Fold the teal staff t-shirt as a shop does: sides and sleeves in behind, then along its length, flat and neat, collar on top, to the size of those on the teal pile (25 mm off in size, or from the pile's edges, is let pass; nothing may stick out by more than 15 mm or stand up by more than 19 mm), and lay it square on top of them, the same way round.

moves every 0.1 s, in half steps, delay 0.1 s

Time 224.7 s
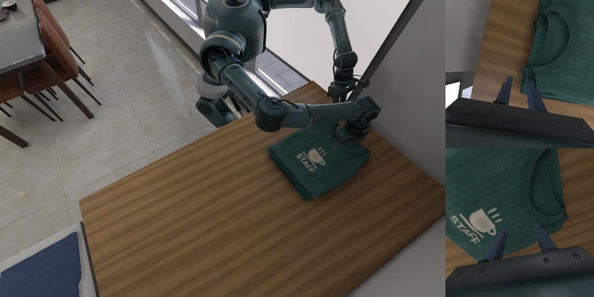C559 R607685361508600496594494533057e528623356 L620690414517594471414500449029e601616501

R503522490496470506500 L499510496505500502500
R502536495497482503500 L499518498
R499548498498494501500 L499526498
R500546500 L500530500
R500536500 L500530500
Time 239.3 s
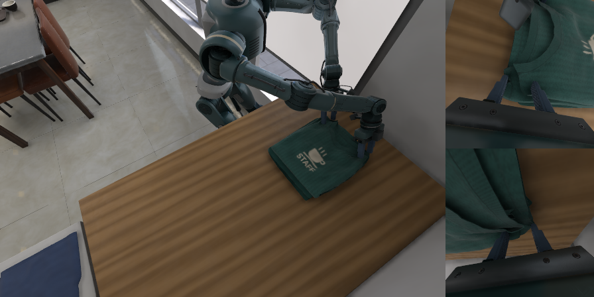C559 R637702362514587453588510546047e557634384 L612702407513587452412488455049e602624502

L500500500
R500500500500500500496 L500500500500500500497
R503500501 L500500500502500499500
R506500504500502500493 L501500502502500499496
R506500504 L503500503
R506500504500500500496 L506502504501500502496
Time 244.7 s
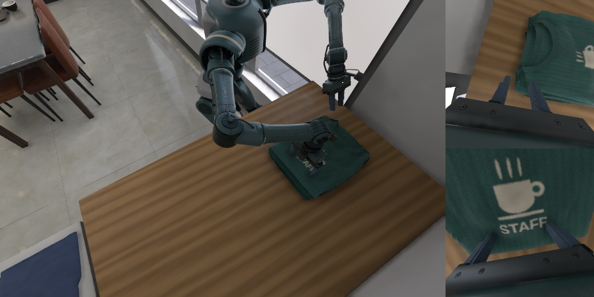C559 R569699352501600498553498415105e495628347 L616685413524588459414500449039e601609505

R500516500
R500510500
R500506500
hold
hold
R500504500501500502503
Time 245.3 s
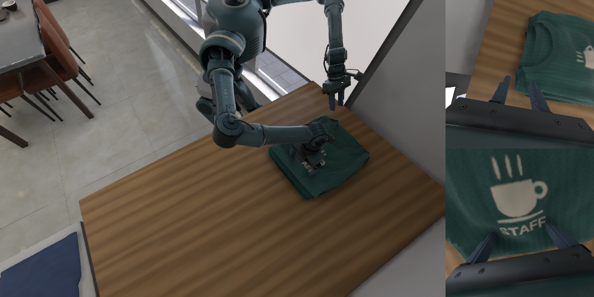C559 R569702352502600498553497415103e496629347 L616685413524588459414500449039e601609505

hold
hold
R497502499498498501497
hold
R500502500500500500500
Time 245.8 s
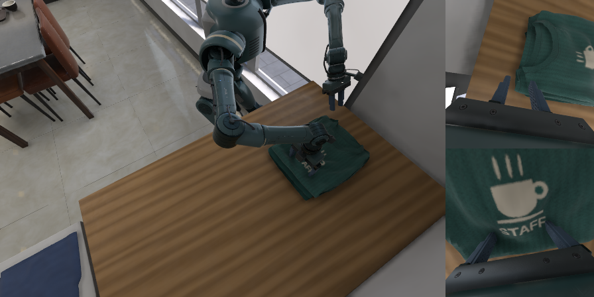C559 R569702352501600498553497415102e496629347 L616685413524588459414500449039e601609505

R500502500
hold
hold
R499502498500500500503
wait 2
R498502501500500500497
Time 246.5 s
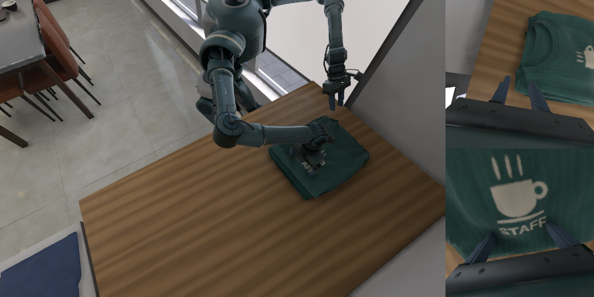C559 R569702352502600498553497415105e496629347 L616685413524588459414500449039e601609505

hold
R500502500
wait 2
R497504499
R492506496498498501503
R490506495
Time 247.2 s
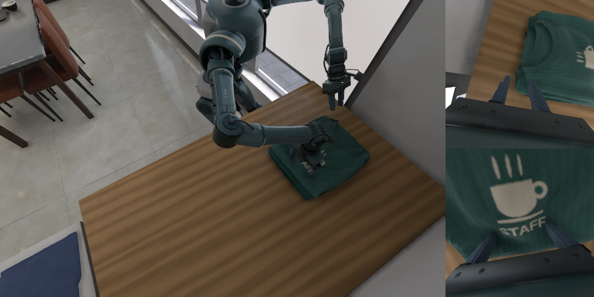C559 R569702352502600498553497415103e496629347 L616685413524588459414500449039e601609505

R490504495
R490504495499500503497
R489502493
R491502493
R492504495500500500500
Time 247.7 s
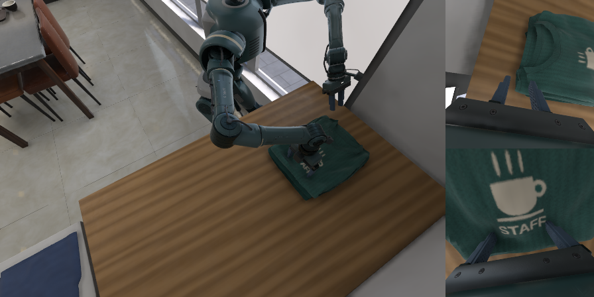C559 R567702351501600497553497415102e494629347 L616685413524588459414500449039e601609505

R492504495
hold
R495502498
R497502497501500502503
hold
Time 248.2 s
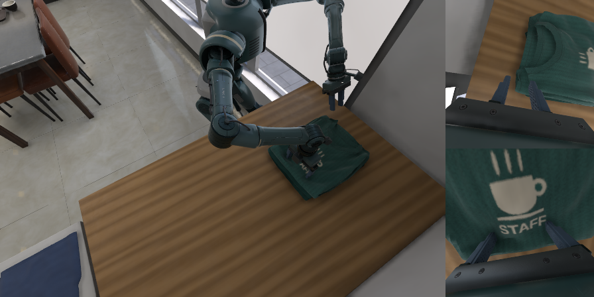C559 R566702351502600497553497416102e492629347 L616685413524588459414500449039e601609505

hold
R497504499498500501497
hold
R497504499500500500490
hold
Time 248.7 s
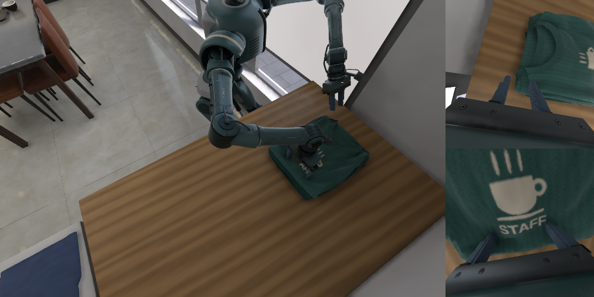C559 R566702350502600497553497416102e493629347 L616685413524588459414500449039e601609505

R497502499500500500509
hold
hold
hold
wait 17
R497474499499502503500
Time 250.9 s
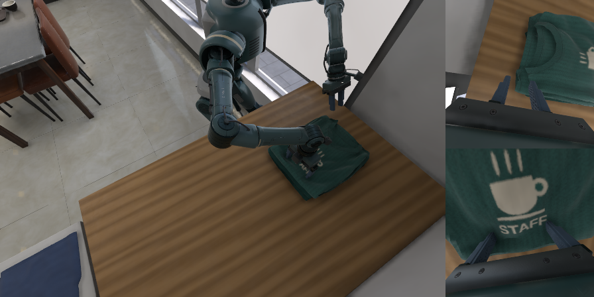C559 R566702350502600497553497416104e492629347 L616685413524588459414500449039e601609505

R502446499499500503494e498480501 L497500499502500499500e500502500
R516436503498492501500 L491500493503500501500e496502489
R533442509497484499489 L484502487503500503500
R539458509496478499500 L484504487505500502500
R543470508494474500495 L487504488
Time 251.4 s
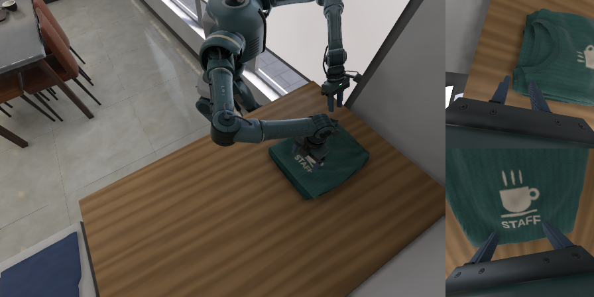C559 R570689352502600496560495420092e494625347 L614686411523589461414500449039e601610503

R544484505492472501500 L490502489
R546492504489468500494 L490502491501500502500
R546496504489468500500 L493502492
R546496504491468499494 L491502493
R548496504491468499500 L491502493502500499500
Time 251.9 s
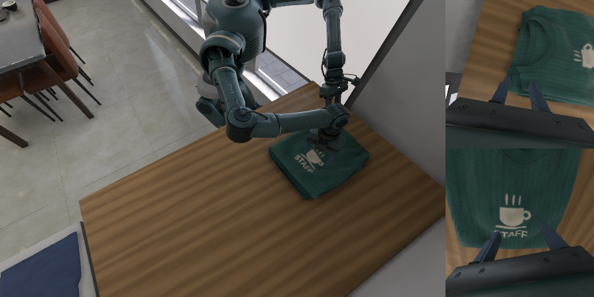C559 R583686353504599488580490440077e505624348 L612686408522590462414500449039e599610500

R548498504489466500494 L490502491
R546498504489468500500 L492502490503500501500
R546496504491468499494 L493504492
R548496504491466499500e539490513 L491504493
R546496504489468500496 L491502493
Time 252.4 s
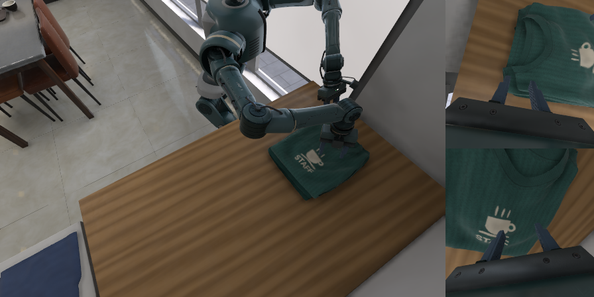C559 R595685354509598482594486468063e516623351 L609687406522590463414500449039e598611497

R546498504489468500500 L493502492
R544502503490468502495 L491504493503500501500
R544504503489468504500 L491504493
R542504504487468505496 L491502493503500501497
R542506504487468505500 L491502493501500502497
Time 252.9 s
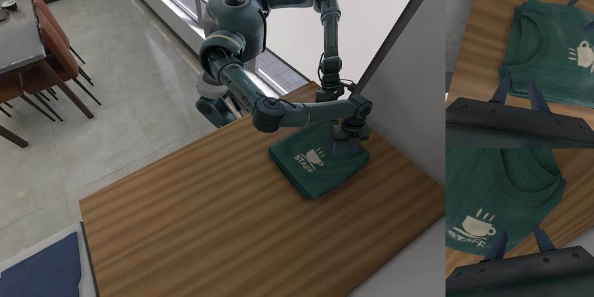C559 R608685355513596475599486500050e526622355 L607688404522591465414501449037e597612494

R541506502489470504495 L490504491501500502500
R541506502489470504500 L490504491503500501500
R542506504487468505496 L491504493
R543508506487468505500 L493502492
R544508505489468504496 L493504492501500502500
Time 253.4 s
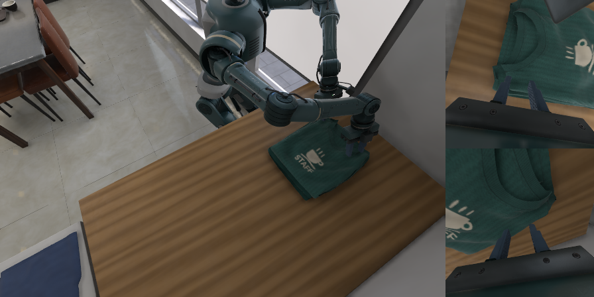C559 R619687356517593468595493530040e535623361 L604689402521592466414500449036e595613491

R543516506489468506500 L490510489
R538528505490472508500 L490518489
R525538504495482504500 L493530494
R509540501 L499540496
R500538500 L499540498502500499500
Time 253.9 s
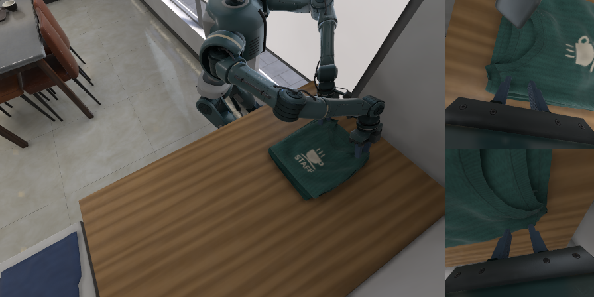C559 R628694357520592466586500551036e544626367 L602694400520592466414500449036e594616488

R500532500 L498536501
R500528500 L501526502
R500522500 L500522500
R498518501 L500518500
R498514501 L500512500
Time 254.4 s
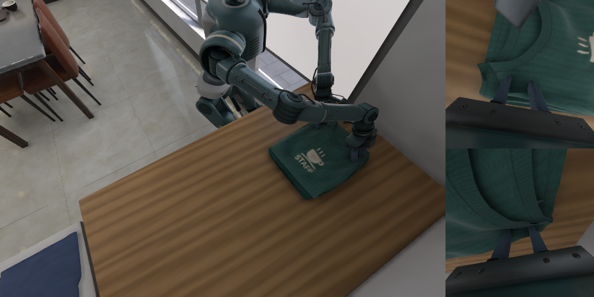C559 R628701357521592466586500551036e545631368 L602702399520592467414500449036e593621486

L500508500
hold
hold
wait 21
R504504501501500502500 L503504501
R508504504501500504500 L506504504498500501500
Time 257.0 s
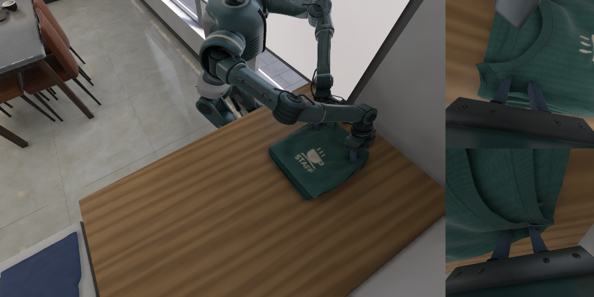C559 R628702357521592466586500551036e545631368 L602703399520592467414500449036e593622486

R508504505 L508504505
R508504505 L510504505
R508504505 L510504505
R510502505 L511502507
R511502507 L511502507
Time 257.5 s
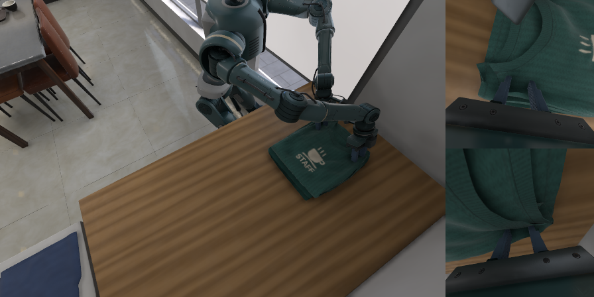C559 R630702358519592466586501551037e547632370 L604703400520592466414500449036e594622487

R511504507 L513502506
R508504505 L510504505
R506504504 L508504504
hold
L505502502
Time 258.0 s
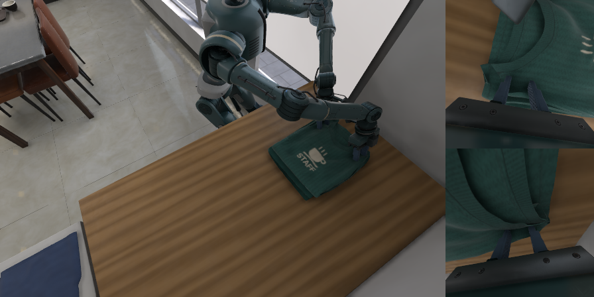C559 R631702359519592466586501551037e549632372 L605703401520592466414499449036e595622489

R503502503
hold
hold
hold
hold
hold
hold
hold
hold
R503504501
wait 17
R503480503 L505480502502500499500
R504460505503500497497 L506460504
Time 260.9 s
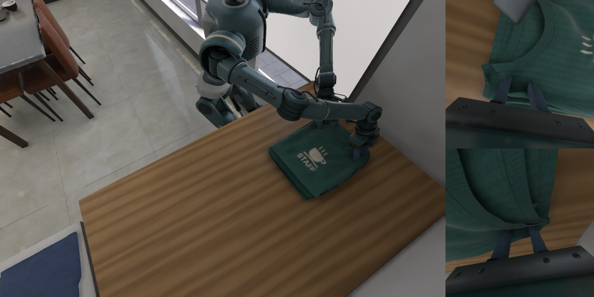C559 R632702359519592466586501551037e549632372 L606703401520592466414499449036e595622489

R498454507509508495496 L507456506
R489460506512518493500 L507466508499500498503
R486466507514522493500 L507476508
R484468508516526492500 L508478510497500497500
R484470508518528491500 L508480510
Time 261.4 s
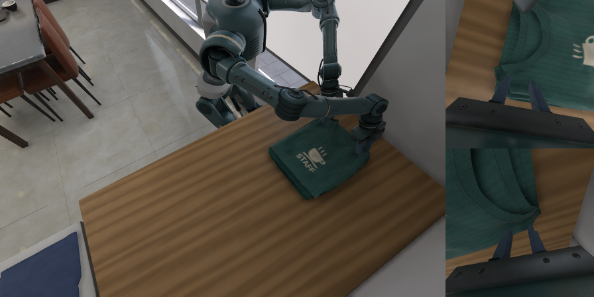C559 R630691361520594472592492539033e545627369 L608693403521592466414500449039e596616492

R484470508518528491500 L508480510497500497500
R482472509517528494497 L508482510497500499500
R480476509517528494496 L510486509497500499503
R478480510517528494500 L510490509497500499500
R478484510516528496500 L510494509
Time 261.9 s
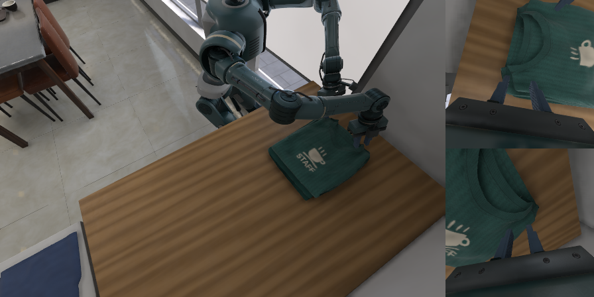C559 R625684364521596482597481511029e539624364 L610689406522590463414501449042e598613496

R476486511516528498500 L510498509e501490508
R476486511518528496500e479492484 L509498507498500501500
R476486509518528496500e475490484 L507496508497500499500
R476484509516528498497 L510496509
R476484511516528498500 L510498509
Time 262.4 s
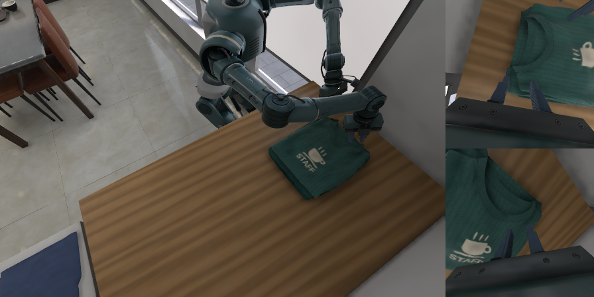C559 R618680366521597492596478482028e533622359 L612688409523589462414500449042e599611499

R479486512516528496500 L509496507498500501500
R478486510516528496500 L509496507497500499500
R476486511518530498497 L510496509
R476486511518528498500 L510496509
R478484510516528496500 L510496509
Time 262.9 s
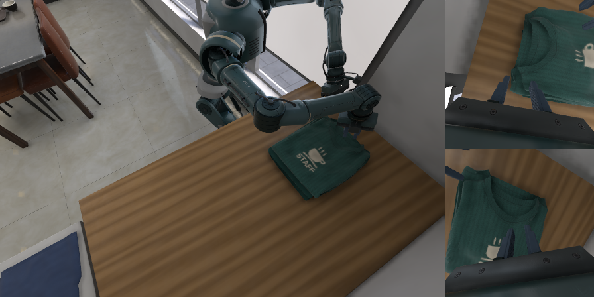C559 R612676369523597501587480454023e526622355 L615687411524589461414500449042e600610502

R478484510516528496500 L509498507497500499500
R478484510516528496500 L510498509
R477484508518530496500 L510496509
R480486509516526498497 L507496508
R488492507510516498500 L504498505499500498500
